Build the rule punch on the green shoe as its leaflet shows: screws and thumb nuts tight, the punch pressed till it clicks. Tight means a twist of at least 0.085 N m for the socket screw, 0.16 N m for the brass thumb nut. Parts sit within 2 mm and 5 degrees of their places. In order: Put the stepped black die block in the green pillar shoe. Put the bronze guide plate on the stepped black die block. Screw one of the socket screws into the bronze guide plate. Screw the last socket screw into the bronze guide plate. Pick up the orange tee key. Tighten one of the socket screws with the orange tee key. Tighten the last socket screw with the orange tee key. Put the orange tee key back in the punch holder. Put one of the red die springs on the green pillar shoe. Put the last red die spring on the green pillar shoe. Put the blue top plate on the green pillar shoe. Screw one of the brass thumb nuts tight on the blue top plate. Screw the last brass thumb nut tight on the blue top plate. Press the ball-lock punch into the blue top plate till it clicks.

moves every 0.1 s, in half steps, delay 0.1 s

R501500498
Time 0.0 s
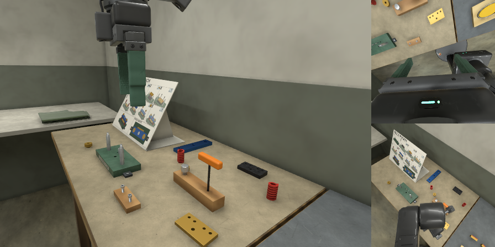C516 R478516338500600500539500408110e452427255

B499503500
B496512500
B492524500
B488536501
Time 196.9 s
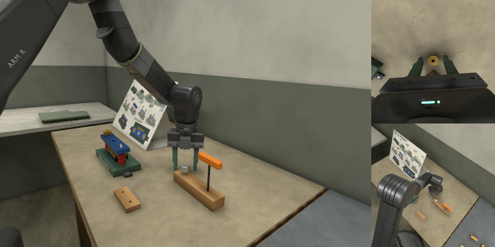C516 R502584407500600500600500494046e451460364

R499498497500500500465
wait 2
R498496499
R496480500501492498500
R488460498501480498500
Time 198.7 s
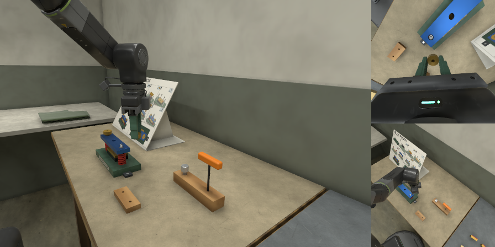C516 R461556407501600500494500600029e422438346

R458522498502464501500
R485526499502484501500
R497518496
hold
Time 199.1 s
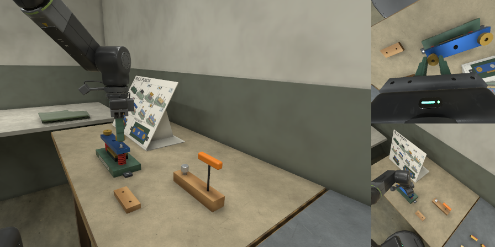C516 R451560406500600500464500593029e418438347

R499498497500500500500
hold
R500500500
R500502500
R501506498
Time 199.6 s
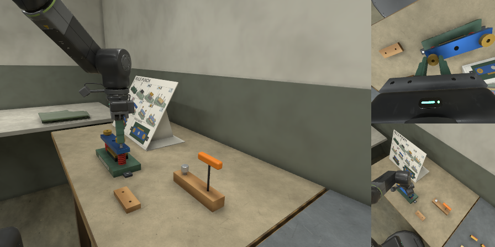C516 R451561407500600500464500593029e418438348

R499506497
R499506497
R499506497
R499506497
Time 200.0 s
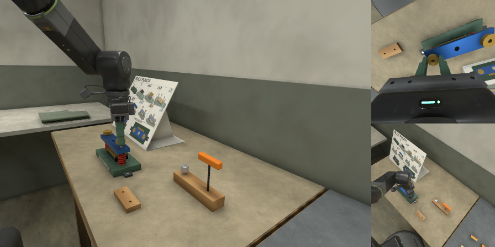C516 R451562407500600500464500593029e419439349

R499502497
hold
hold
R499502497500548500500
R499502497500596500500
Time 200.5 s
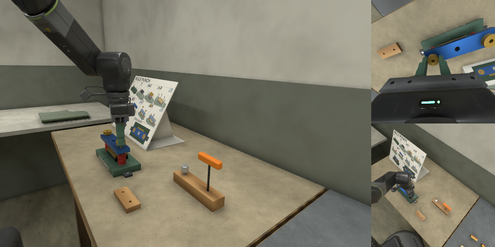C516 R451563407500600500464500593029e419439349

R499502497500614500500
R499502497500616500500
R499502497500616500500
R499502497502616501500
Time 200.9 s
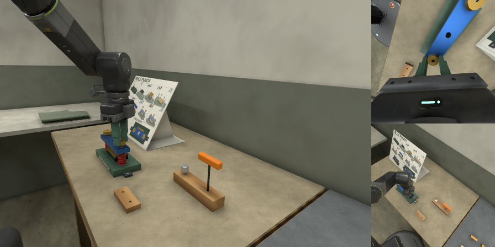C516 R451563407500600500548500588029e419439349

R499502497502618501500
R499502497500618500500
R499502497500616500500
R499502497500616500500
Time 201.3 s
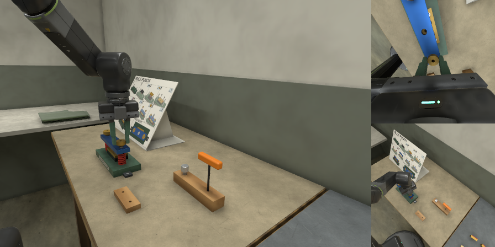C516 R451563407500600500595500531029e419439349

R499502497500618500500
R499502497500618500500
R499502497500616500500
R499502497502616501500
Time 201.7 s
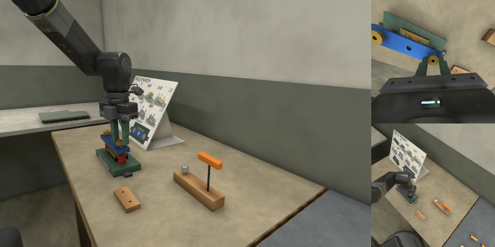C516 R451563407500600500586500448029e419439349

R499502497502618501500
R499502497500618500500
R499502497500616500500
R499502497502616501500
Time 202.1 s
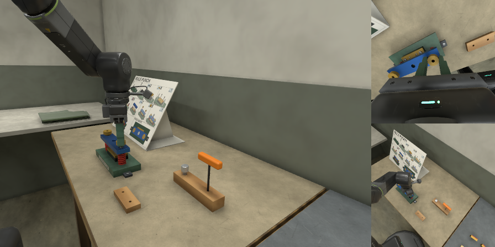C516 R451563407500600500517500401029e419439349

R499502497502616501500
R499502497500618500500
R499502497500618500500
R499502497500616500500
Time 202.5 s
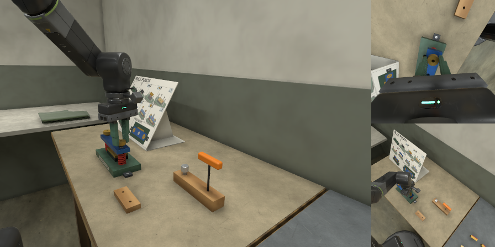C516 R451563407500600500437500423029e419439349

R499502497500616500500
R499502497500610500500
R499502497500570500500
R499502497500526500500
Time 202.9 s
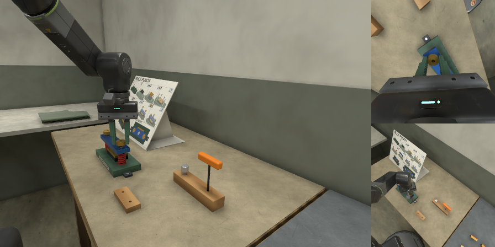C516 R451563407500600500400500495029e419439349

hold
hold
R499502497500502500515
R499502497500502500512
hold
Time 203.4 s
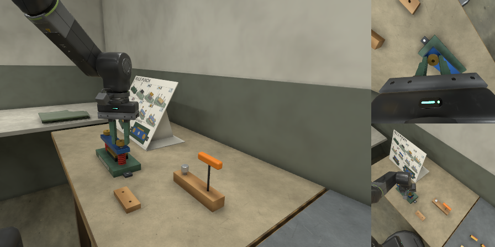C516 R451563407500600500400500507032e419439349

hold
R499498497500492500500
R501498498500450500500
R501498498502408501500
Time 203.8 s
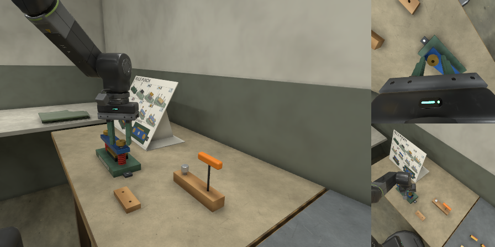C516 R451563407500600500400500505041e419439349

R499498497502388501500
R499498497500384500500
R499498497500382500500
R501498498500382500500
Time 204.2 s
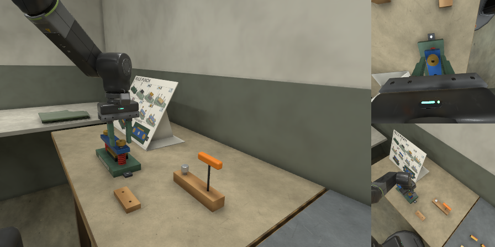C516 R451563407500600500424500435041e419439349

R501498498500382500500
R499500497500382500500
R499500497500384500500
R499498497500384500500
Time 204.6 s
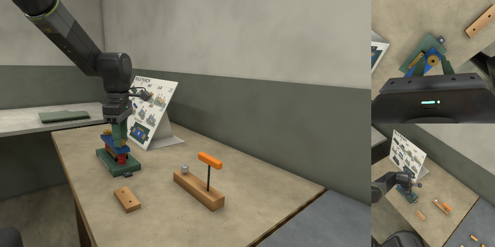C516 R451563407500600500502500400041e419439349

R499498497500382500500
R499498497500382500500
R501500498500384500500
R501500498500384500500
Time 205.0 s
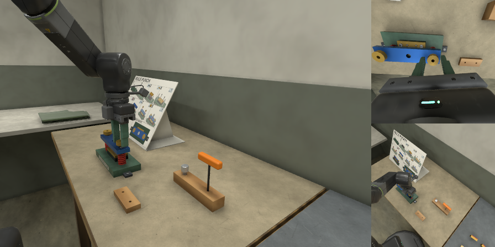C516 R451563406500600500578500437041e419439349

R500498500500382500500
R499498497500382500500
R499498497500382500500
R499498497500382500500
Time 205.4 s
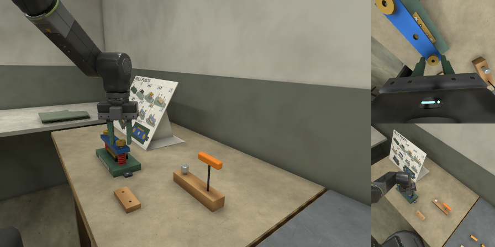C516 R451563407500600500598500519041e419439349

R501498498500384500500
R501500498500384500500
R499500497500382500500
R498498499502382501500
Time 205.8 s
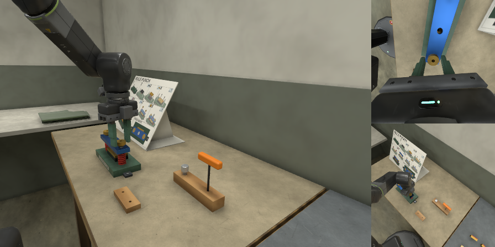C516 R451563407500600500549500587041e419439349

R499498497502384501500
R501498498500392500500
R501500498501430498500
hold
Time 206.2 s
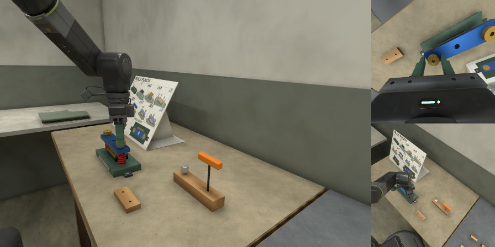C516 R451563407500600500466500594041e419439349

R499498497500496500500
hold
hold
R499500497500500500460
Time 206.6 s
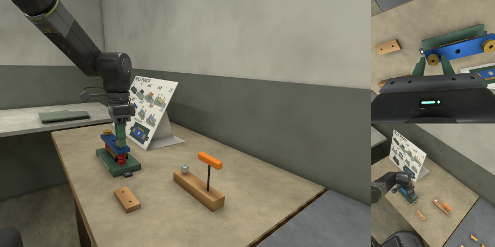C516 R451563407500600500455500590041e419439349

hold
hold
hold
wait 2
R501498498500508500500
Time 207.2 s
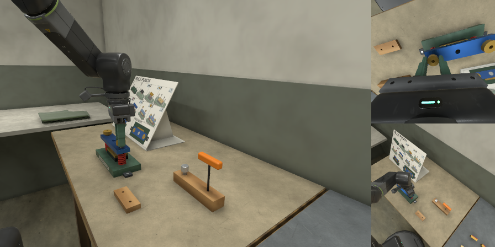C516 R451563407500600500455500590029e419439349

R501498498500550500500
R501498498500594500500
R501498498500612500500
R499498497500616500500
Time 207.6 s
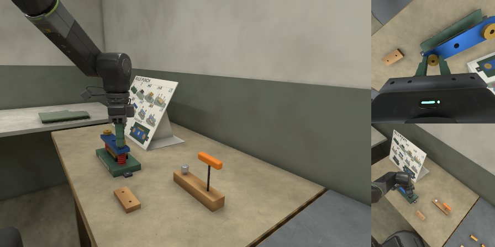C516 R451563407500600500490500599029e419439349

R499498497500618500500
R499498497500618500500
R499498497500616500500
R500498496500616500500
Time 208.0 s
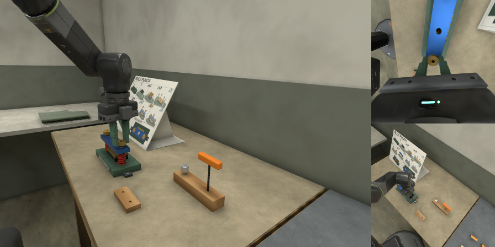C516 R451563407500600500569500572029e419439349

R500498496500618500500
R500498496500618500500
R499498497500618500500
R499498497500618500500
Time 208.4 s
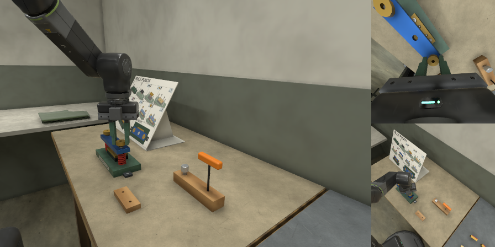C516 R451563407500600500600500494029e419439349

R499498497500616500500
R499498497500616500500
R497498496500618500500
R497498496500618500500
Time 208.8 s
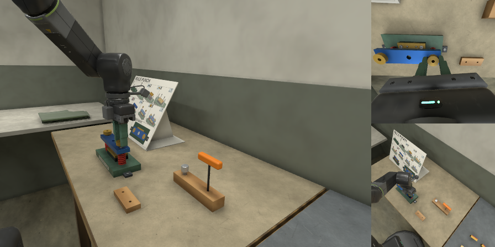C516 R451563407500600500551500414029e419439349

R497498496500618500500
R497498496500618500500
R499498497500618500500
R499498497500616500500
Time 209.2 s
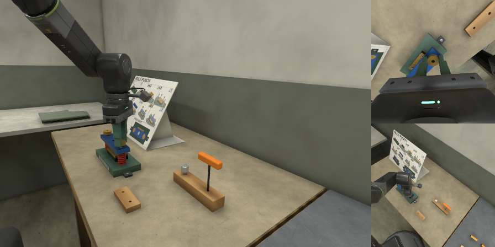C516 R451563407500600500476500403029e419439349

R499498497500616500500
R498498499500618500500
R498498499500618500500
R498498499500610500500
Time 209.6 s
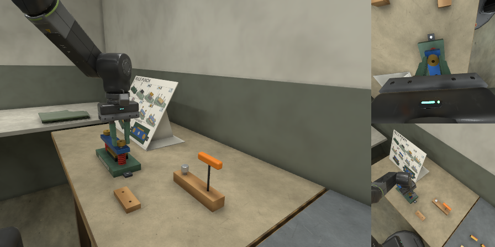C516 R451564407500600500410500455029e419439349

R498498499500568500500
R499498497500524500500
R499498497500504500500
hold
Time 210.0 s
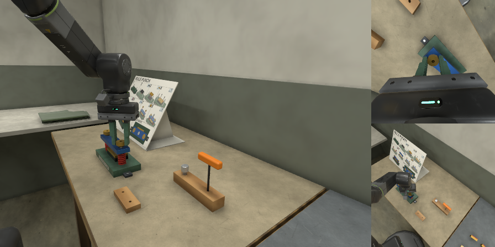C516 R451564407500600500400500506029e419439349

R499498497500500500514
R498498499500500500512
hold
hold
R499498497500492500500
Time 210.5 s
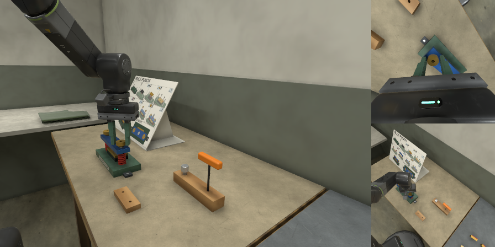C516 R451563407500600500400500507041e419439349

R502498496500452500500
R502498496500408500500
R501500498500386500500
R499500497500382500500
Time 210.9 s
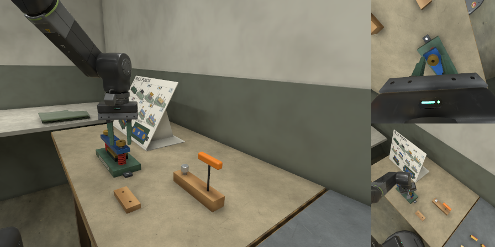C516 R451563407500600500404500472041e419439349

R499500497500382500500
R499498497500384500500
R499498497500384500500
R499498497500382500500
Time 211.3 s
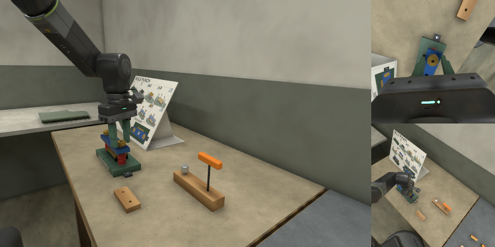C516 R451563407501600500470500405041e419439349

R501498498500382500500
R501498498500384500500
R501500498500384500500
R498500499500382500500
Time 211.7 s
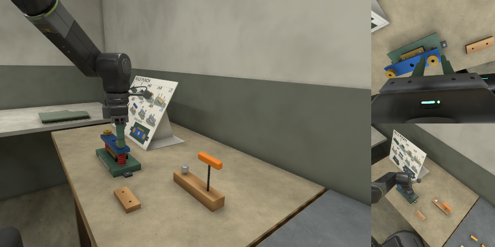C516 R451563407500600500544500410041e419439349

R498498499500382500500
R499498497500382500500
R501498498500384500500
R501500498500384500500
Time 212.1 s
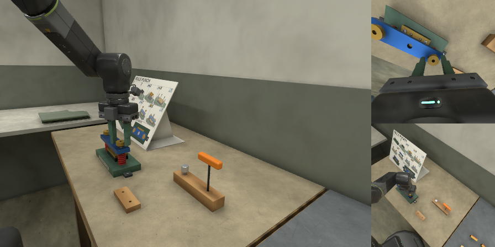C516 R451563407500600500597500476041e419439349

R499500497500382500500
R499498497501382498500
R499498497501384498500
R499498497500384500500
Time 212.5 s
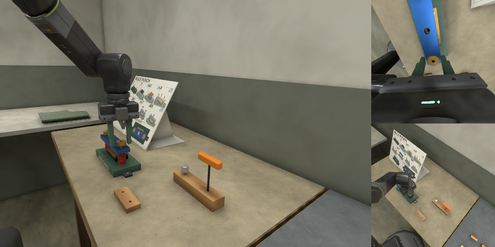C516 R451564407500600500581500559041e419439349

R501500498500382500500
R501498498500382500500
R499498497501382498500
R499498497501390498500
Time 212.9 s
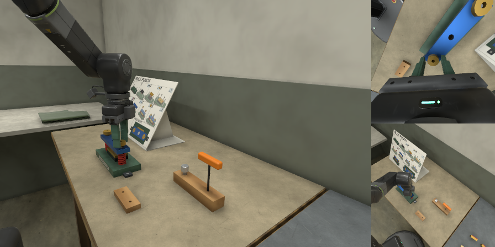C516 R451564407500600500507500600041e419439349

R499500497500432500500
R501500498500476500500
hold
R499498497500500500500
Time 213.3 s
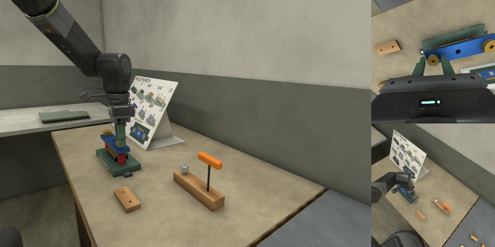C516 R451564407500600500456500590041e419439349

R499498497500500500460
hold
hold
hold
hold
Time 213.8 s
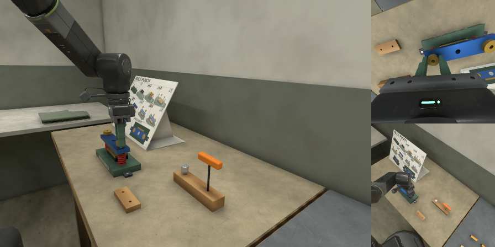C516 R451564407500600500456500590029e419439349

hold
R499498497500508500500
R499498497500548500500
R499498497500592500500
R499498497500614500500
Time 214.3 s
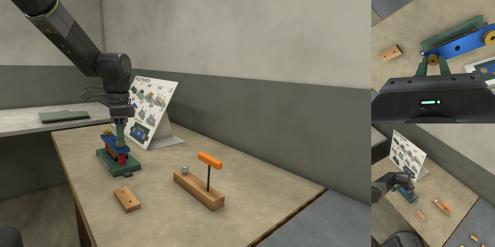C516 R451564407500600500478500598029e419439349

R499498497500618500500
R499498497500618500500
R499498497500616500500
R499498497500616500500
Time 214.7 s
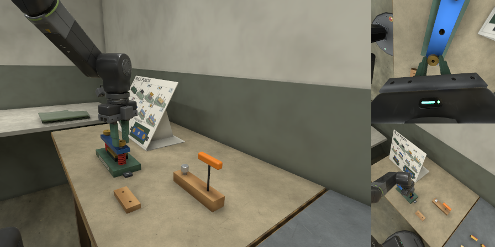C516 R451564407500600500561500579029e419439349

R499498497500618500500
R499498497500618500500
R499498497500618500500
R499498497500618500500
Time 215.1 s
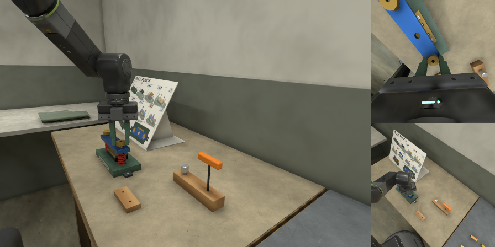C516 R451564407500600500600500505029e419439350

R499498497500618500500
R499498497500616500500
R499498497500616500500
R499498497500618500500
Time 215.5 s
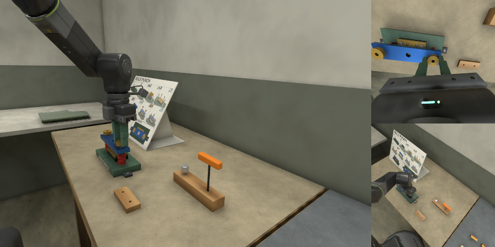C516 R451564407500600500568500427029e419439350

R499498497500618500500
R499498497500618500500
R499498497500618500500
R499498497500618500500
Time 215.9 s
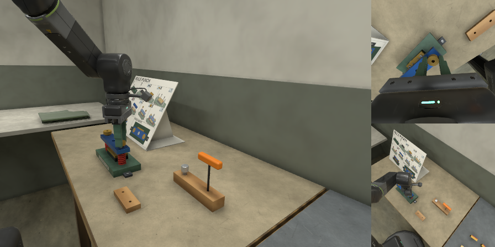C516 R451564407500600500487500401029e419439350

R499498497500616500500
R499498497500616500500
R499498497500618500500
R499498497500618500500
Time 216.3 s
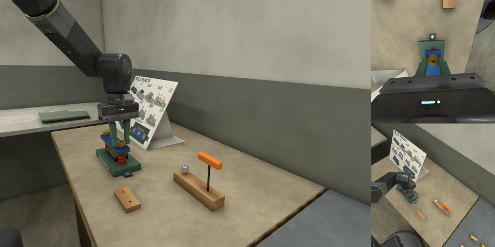C516 R451564407500600500416500446029e419439349

R499498497500610500500
R499498497500568500500
R499498497500526500500
hold
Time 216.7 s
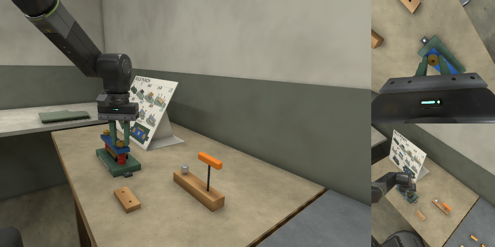C516 R451564407500600500400500506029e419439349

hold
R499498497500498500515
R499498497500498500512
R499498497500500500500
hold
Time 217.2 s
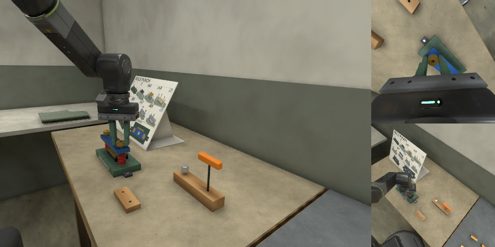C516 R451564407500600500400500506029e419439349

hold
hold
R501500498500492500500
R501500498500452500500
